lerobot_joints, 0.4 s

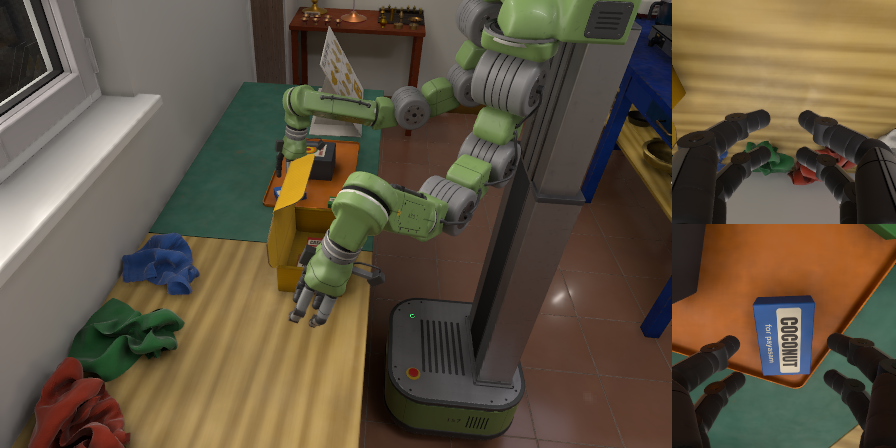R joints -14 2 54 47 40 -114 -63, 578 -64 59, 15 7 -99, -43 91 0, 75, tips 18 -45 146, 18 45 147, -18 45 146, -18 -45 146. L joints 56 5 63 58 79 -148 -76, 427 569 223, 36 -1 -93, 0 100 -1, 23, tips 19 20 147, 18 -20 146, -18 -20 147, -18 20 146. Torso joints 721. Base. Camera 328 1149 877, 7 -78 -62, -99 -10 2
{"right_j1.pos": -14.1, "right_j2.pos": 2.3, "right_j3.pos": 53.5, "right_j4.pos": 47.2, "right_j5.pos": 39.5, "right_j6.pos": -114.3, "right_j7.pos": -63.0, "right_grip.pos": 59, "right_thumb_x.pos": 18.4, "right_thumb_y.pos": -45.4, "right_thumb_z.pos": 146.5, "right_index_x.pos": 18.4, "right_index_y.pos": 45.2, "right_index_z.pos": 146.7, "right_middle_x.pos": -18.4, "right_middle_y.pos": 44.9, "right_middle_z.pos": 146.4, "right_ring_x.pos": -18.4, "right_ring_y.pos": -45.0, "right_ring_z.pos": 146.3, "left_j1.pos": 55.5, "left_j2.pos": 4.6, "left_j3.pos": 63.2, "left_j4.pos": 58.1, "left_j5.pos": 79.2, "left_j6.pos": -148.3, "left_j7.pos": -75.8, "left_grip.pos": 19, "left_thumb_x.pos": 18.7, "left_thumb_y.pos": 19.6, "left_thumb_z.pos": 146.6, "left_index_x.pos": 18.4, "left_index_y.pos": -19.9, "left_index_z.pos": 146.5, "left_middle_x.pos": -18.4, "left_middle_y.pos": -19.6, "left_middle_z.pos": 146.6, "left_ring_x.pos": -18.4, "left_ring_y.pos": 19.7, "left_ring_z.pos": 146.4, "t1.pos": 721.3, "forward.pos": 0.0, "left.pos": 0.0, "turn_left.pos": 0.0}

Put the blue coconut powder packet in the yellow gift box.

{"right_j1.pos": -14.2, "right_j2.pos": 2.7, "right_j3.pos": 49.8, "right_j4.pos": 47.0, "right_j5.pos": 36.8, "right_j6.pos": -109.0, "right_j7.pos": -65.8, "right_grip.pos": 51, "right_thumb_x.pos": 18.4, "right_thumb_y.pos": -40.4, "right_thumb_z.pos": 146.5, "right_index_x.pos": 18.4, "right_index_y.pos": 40.2, "right_index_z.pos": 146.7, "right_middle_x.pos": -18.4, "right_middle_y.pos": 39.9, "right_middle_z.pos": 146.4, "right_ring_x.pos": -18.4, "right_ring_y.pos": -40.0, "right_ring_z.pos": 146.3, "left_j1.pos": 55.5, "left_j2.pos": 4.6, "left_j3.pos": 63.2, "left_j4.pos": 58.2, "left_j5.pos": 79.3, "left_j6.pos": -148.3, "left_j7.pos": -75.8, "left_grip.pos": 19, "left_thumb_x.pos": 18.7, "left_thumb_y.pos": 19.8, "left_thumb_z.pos": 146.9, "left_index_x.pos": 18.4, "left_index_y.pos": -20.2, "left_index_z.pos": 146.6, "left_middle_x.pos": -18.4, "left_middle_y.pos": -19.8, "left_middle_z.pos": 146.7, "left_ring_x.pos": -18.4, "left_ring_y.pos": 19.6, "left_ring_z.pos": 146.8, "t1.pos": 721.3, "forward.pos": 0.0, "left.pos": 0.0, "turn_left.pos": 0.0}
